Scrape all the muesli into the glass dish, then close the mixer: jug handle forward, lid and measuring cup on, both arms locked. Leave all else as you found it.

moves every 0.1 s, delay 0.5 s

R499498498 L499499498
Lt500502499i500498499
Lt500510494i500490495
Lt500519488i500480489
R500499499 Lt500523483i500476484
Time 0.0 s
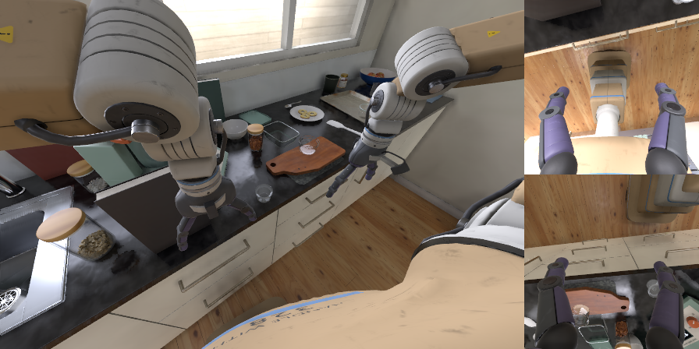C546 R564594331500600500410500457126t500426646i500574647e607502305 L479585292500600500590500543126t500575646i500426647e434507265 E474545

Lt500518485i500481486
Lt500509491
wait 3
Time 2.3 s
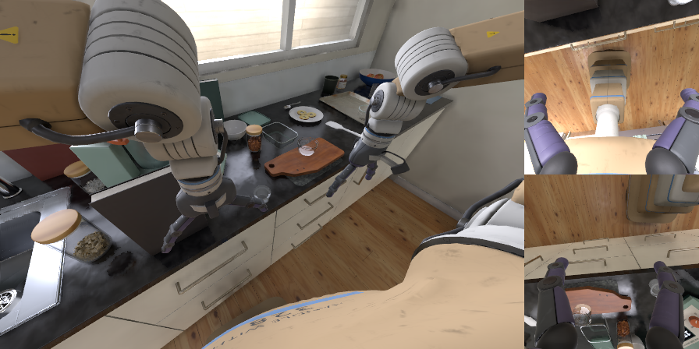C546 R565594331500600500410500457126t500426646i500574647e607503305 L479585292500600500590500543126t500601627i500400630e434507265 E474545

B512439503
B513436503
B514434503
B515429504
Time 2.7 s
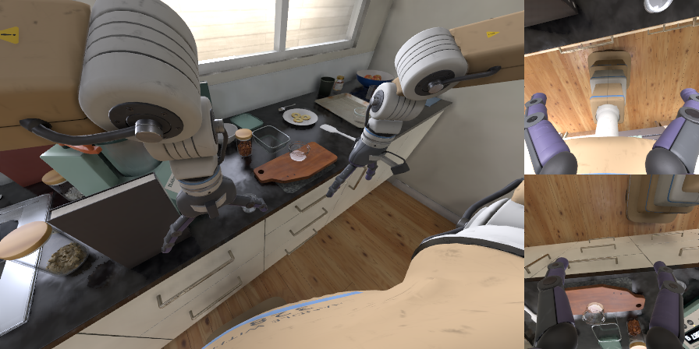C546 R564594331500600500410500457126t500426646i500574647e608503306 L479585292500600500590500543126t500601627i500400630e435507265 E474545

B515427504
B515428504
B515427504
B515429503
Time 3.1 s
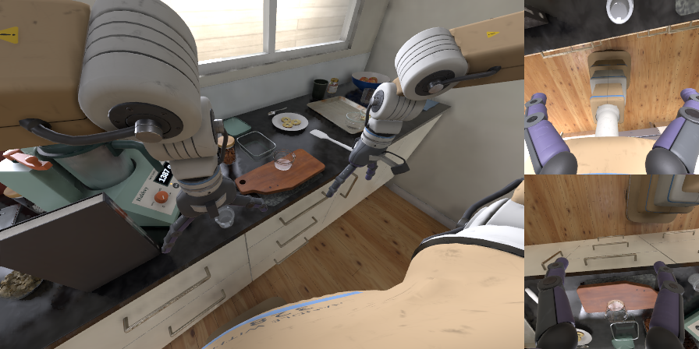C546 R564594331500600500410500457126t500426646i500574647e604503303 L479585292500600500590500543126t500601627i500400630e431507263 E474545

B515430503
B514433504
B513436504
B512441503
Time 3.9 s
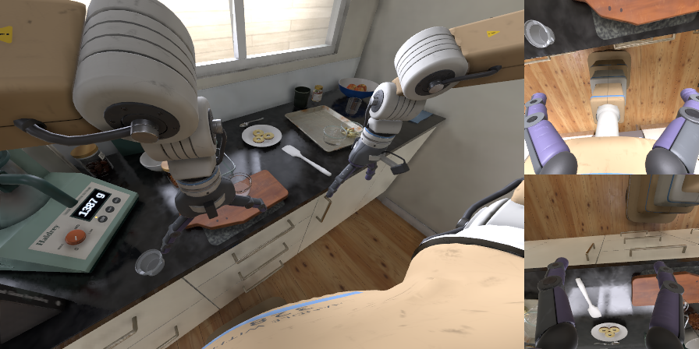C546 R564594331500600500410500457126t500426646i500574647e607502305 L479585292500600500590500543126t500601627i500400630e433507265 E474545

B506470502
B504478501
B503486501
B502493500
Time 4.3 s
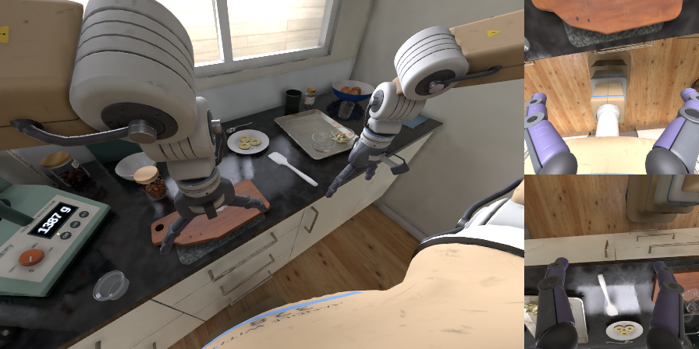C546 R564594331500600500410500457126t500426646i500574647e604502303 L478585292500600500590500543126t500601627i500400630e431507263 E474545

hold
hold
hold
hold
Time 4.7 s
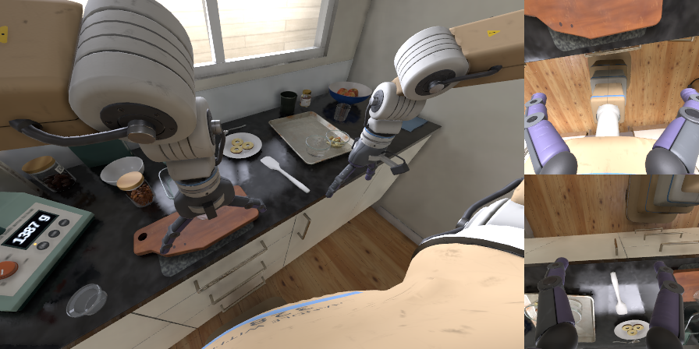C546 R563594330500600500410500457126t500426646i500574647e605502304 L478585292500600500590500543126t500601627i500400630e432506263 E474545

hold
hold
hold
hold
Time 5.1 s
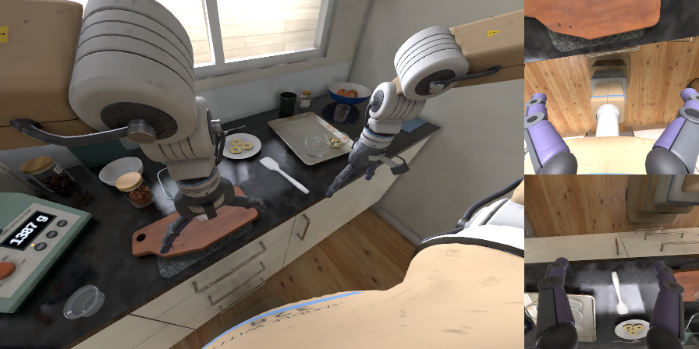C546 R564594331500600500410500457126t500426646i500574647e607502305 L479585292500600500590500543126t500601627i500400630e433507265 E474545

E514499
E541497
E575495
E603494
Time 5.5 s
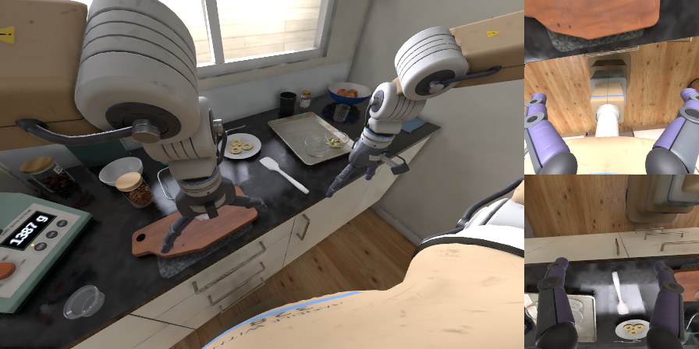C546 R564594331500600500410500457126t500426646i500574647e607502305 L479585292500600500590500543126t500601627i500400630e434507265 E474545

E617493
E614493
E591494
E556497
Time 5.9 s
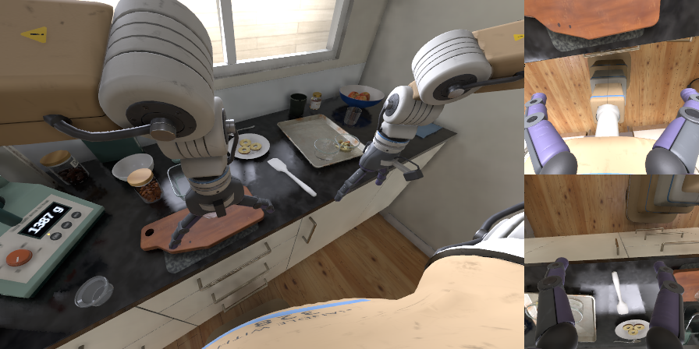C546 R573594325500600500406500465126t500426646i500574647e613502295 L485585294500600500594500535126t500601627i500400630e437507270 E479545

hold
hold
hold
hold
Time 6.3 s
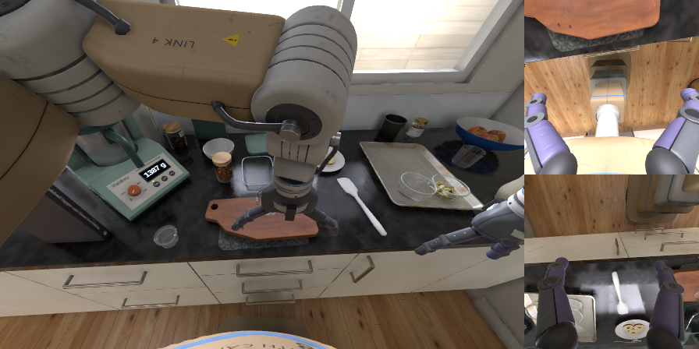C544 R605595287500600500400500506126t500426646i500574647e630503244 L512586295500600500600500494126t500601627i500400630e459507292 E503544

hold
hold
R501497500502502503500t500506500i500493500 L496497503498496498500t500498502i500501501e493498504
R504494502504505507500t500512500i500488500 L493495507496492496500t500495504i500508506e483495509
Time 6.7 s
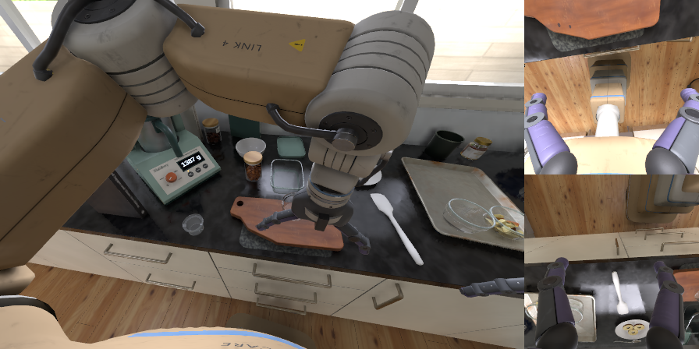C544 R615595266500600500403500525126t500426646i500574647e631503219 L525586291500600500597500475126t500601627i500400630e472507299 E514543

R506492503506508511500t500511500i500489500 L490493511494489494500i500504502e474496514
R508491504508511514500t500509499i500490499 L487491515492485492500t500494504i500510506e466502520
R512490505510513518500t500507500i500489500e513537468 L483489520489480490500t500501499i500498498
R514489505510513521500t500506500i500489500 L482488523487478489500t500495504i500508505
R506489505509509519500t500506500i500488500 L484490521489481490500t500501500i500496498
R499490505507505517500t500506500i500489497 L485491518491484492500t500501500i500497498
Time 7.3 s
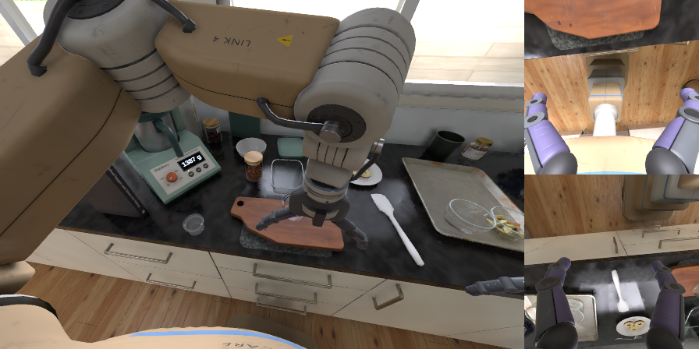C544 R616594267495600503404494528118t500432647i500567647e633506215 L524586293503600497598497481126t500599628i500402631e469506301 E514543

R496490504506503515500t500507500i500489493e504528498 L487492515492486493500
R494489504506503514500t500508500i500487487e501514495 L487492515492486493500
R492489504506502515500t500508498i500488487e499503494 L487492516492485492500
R489488505505500515500t500508495i500489491e502514504 L485490519492483491500
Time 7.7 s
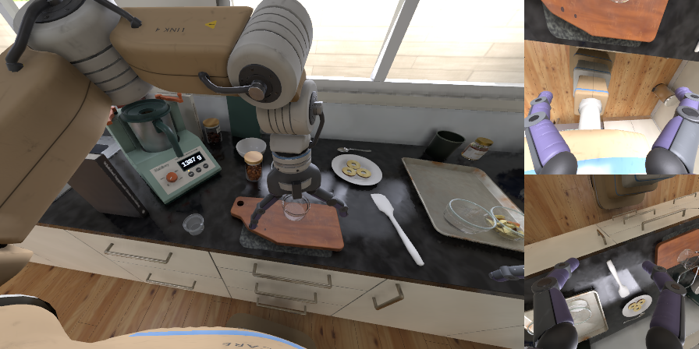C544 R620590270471594519416466541094t500443646i500553647e638521202 L519581301519597485598483509126t500595631i500407635e451509311 E514543

R485488507505498516500t500508492i500492496e504525515 L483490521491482490500
R484488510504497517500t500510489i500498499e504525517 L483490523491481490500
R488491522507498517500t500511488i500497499e504521522 L479487529490477487500
R493493538510500516500t500509492e502519530 L473484536488471483500
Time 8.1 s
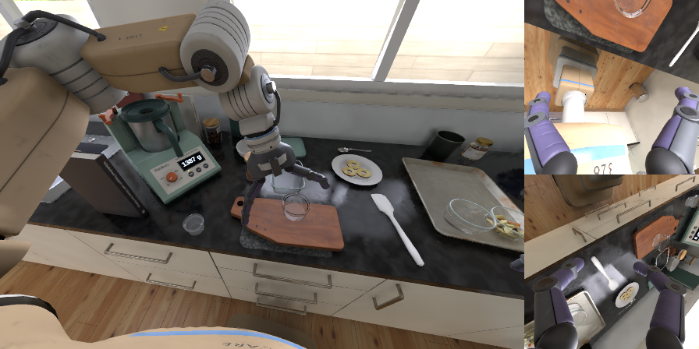C544 R620587272453583529428445541074t500450646i500540642e640533199 L514579307532593480592475530126t500596631i500405633e436515316 E514543

R493495544510500508500t500507496e501518536 L467483541489468480500
R491494542508498498500t500501502i500498499e499508538 L467482541491468479500
R490486541506497494500t500499503i500490496e497497543 L466482539492469479500
R492477544505497494500t500501499i500500501e496483549 L464482537493468478500
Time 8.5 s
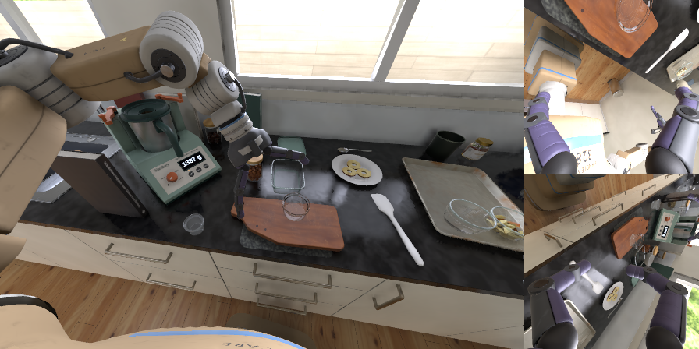C544 R614581277433566534444425536048t500463638i500527631e641540202 L508574317551583479575469559126t500596631i500404633e419522317 E514543

R495474544503498491500t500503498i500502501e491471548 L464480536493468476500
R497476541501500485500e488465543 L466476533493469474500
R497480534497502477500e485458535 L470472530491471472500
R496483525493503471500e480450530 L474468528490472469500
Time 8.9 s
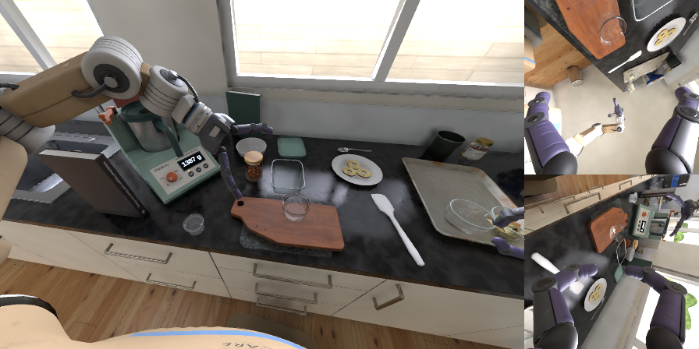C544 R612579292425552540455414525037t500472630i500525630e642546215 L499568332574567493539465586126t500596631i500404633e395533309 E514543

R496483517491502468500e472442528 L478466529488474468500
R496482510489500467500e460438530 L482466530486475468500
R496480506489499468500e452441529 L484466535486474469500
R495479503491497472500e450451524 L485469538486474471500
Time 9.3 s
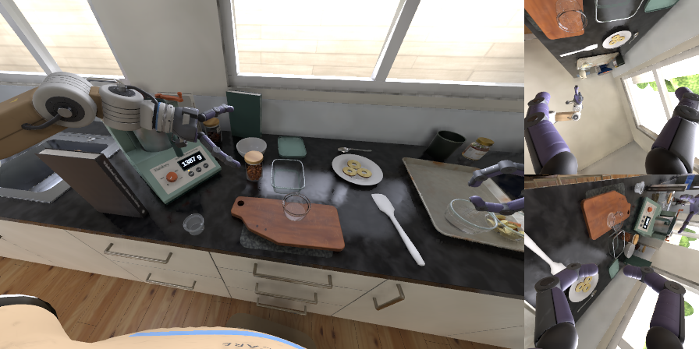C544 R610569312431560540442421519034t500474630i500524630e639535234 L483558351588537530478475594126t500596631i500404633e378542295 E514543

R495481501493497477500e453463520 L484472540487473472500
R495485500494497481500e457474517 L483474541488473474500
R496489499496498486500e466483513 L480475540489472474500
R498492499497498490500e475490510 L477476538491471473500
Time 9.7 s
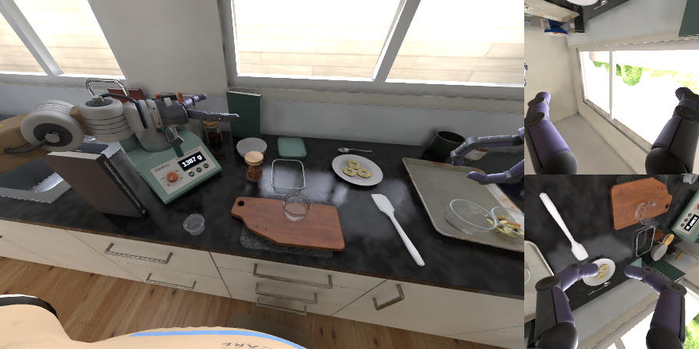C544 R609564321464588531415456527034t500474630i500525630e627512247 L473544365579507560439510579126t500596631i500404633e373545288 E514543

R499496498 L476477535493470471500
L474478534493469470500e542499532
L474483526494470469500
L474486516496471467500
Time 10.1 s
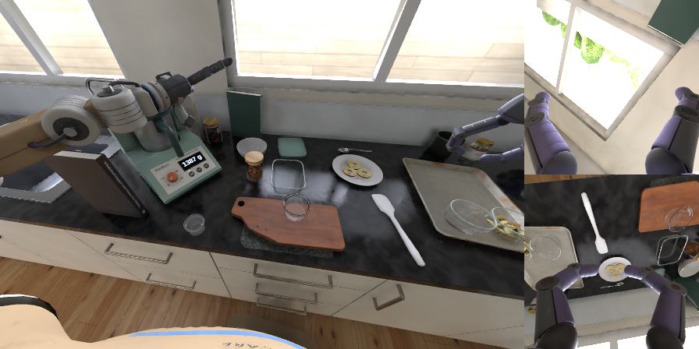C544 R609557322493598521405487527034t500474630i500525630e609496254 L466533381555496583428547551126t500596631i500404633e379547295 E514543

L473490510497473466500
L473491507498474466500
L474492505499474466500
R500499498 L475494504500475465500
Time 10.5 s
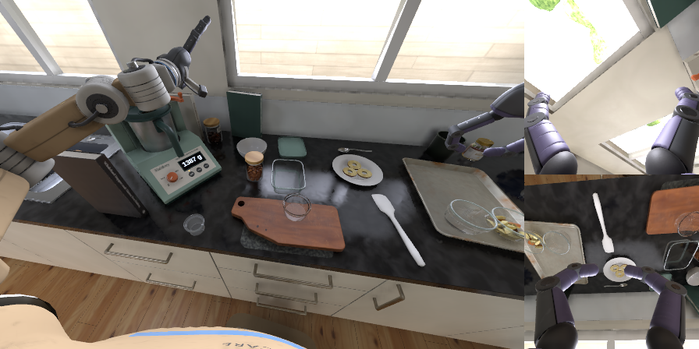C544 R608554322504598517403500525034t500474630i500525630e603493256 L452523400509494599445583510126t500596631i500404633e392548307 E514543

L476496501501477464500
L477499498503478463500
L477500496504478463500
L476500495505479463500
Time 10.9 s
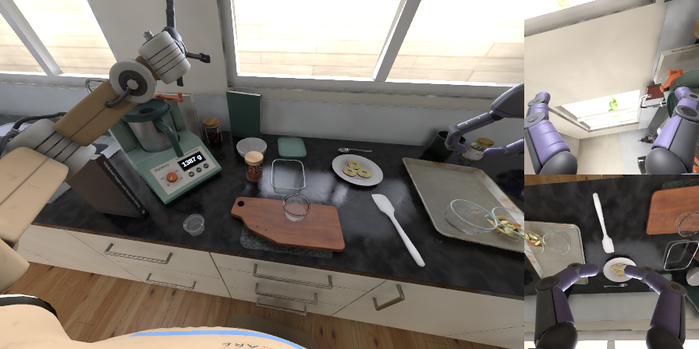C544 R608554322504598517403500525034t500474630i500525630e603493256 L438519406469506595491599491126t500596631i500404633e406547314 E514543

L476500493505479465500
L475501491506477465500
L476501490506477468500
L477501490505479471500
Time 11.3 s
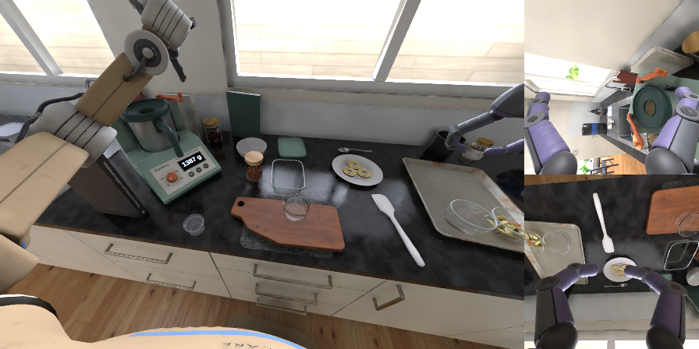C544 R608554322504598517403500525034t500474630i500525630e603492255 L426519407448528581545589499126t500596631i500404633e417541318 E514543

L479501490505482475500
L481501490504484478500
L485501491503486482500
L489500493503489486500
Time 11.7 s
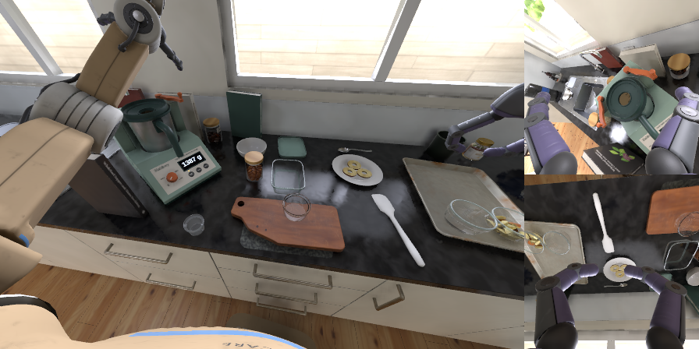C544 R608554322504598517403500525034t500474630i500525630e603492255 L416521405445549568579558521126t500596631i500404633e424533319 E514543

L491500494502492490500
L494500494501495493500
L497499495501497496500
hold
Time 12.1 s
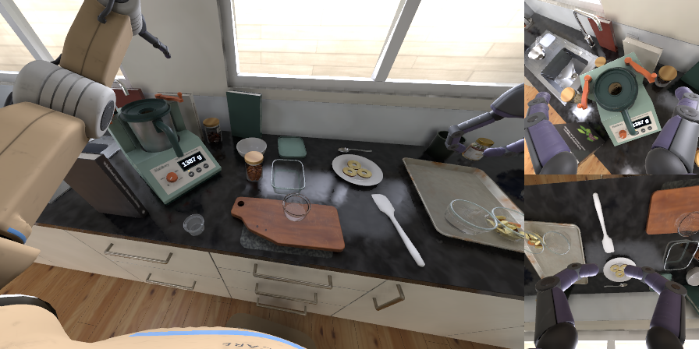C544 R608554322504598517403500525034t500474630i500525630e603492255 L406523402451566557585520549126t500596631i500404633e426526318 E514543

hold
hold
hold
R500499497
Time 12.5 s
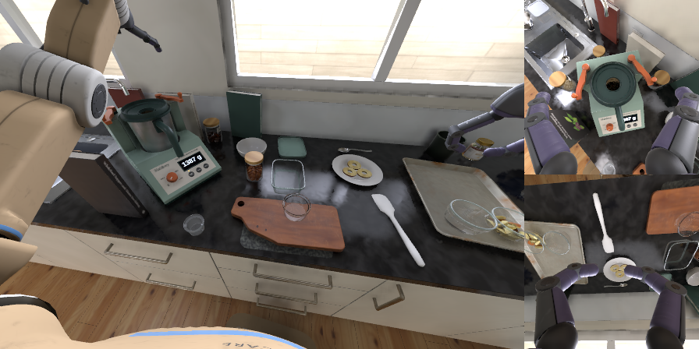C544 R608554322504598517403500525034t500474630i500525630e603492256 L402523400458574552578501562126t500596631i500404633e426521317 E514543

R500499496 L500498495
R500499496
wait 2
L498509500501500501500
L495521504503500502500
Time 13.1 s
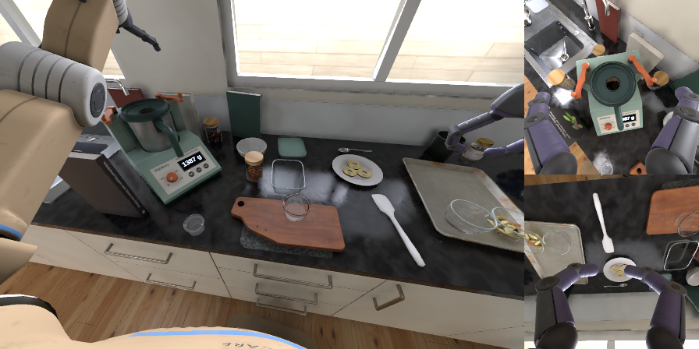C544 R608554322504598517403500525034t500474630i500525630e603492255 L401523399458574552578500563126t500596631i500404633e426521317 E514543

L491533509504500504500
L489539511505500504500
L490540511505500504500
L491535510505500504500
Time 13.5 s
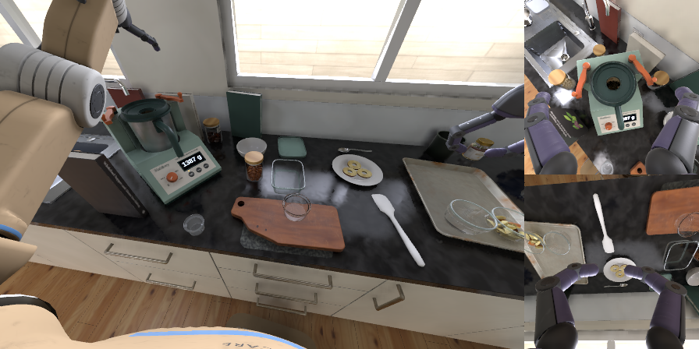C544 R608554321504598517403500525034t500474630i500525630e603492255 L401523399458574552578500563126t500596631i500404633e426522317 E514543

L494527507504500503500
L496519504502500502500
L498508500501500501500
L500501498
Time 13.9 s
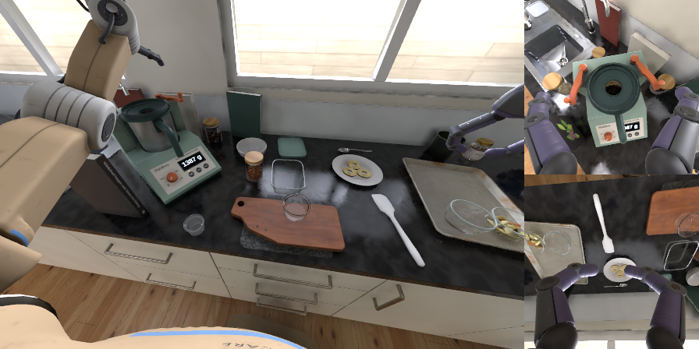C544 R608554321504598517403500525034t500474630i500525630e603492255 L398536403455570556578500563126t500596631i500404633e422535319 E514543

hold
hold
hold
hold
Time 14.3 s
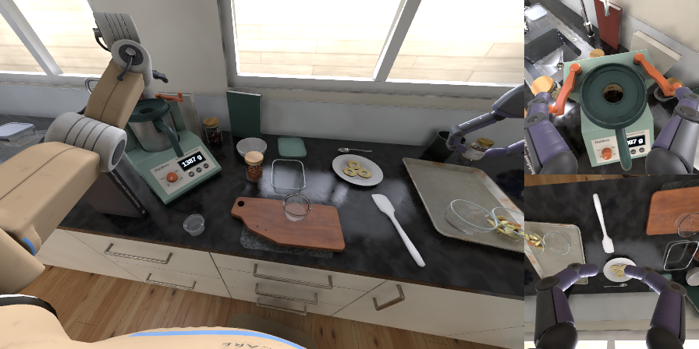C544 R608554321504598517403500525034t500474630i500525630e604492255 L395548407452565559578500563126t500596631i500404633e420546318 E514543

L501498499
hold
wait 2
L497507501e501504500
L493515506
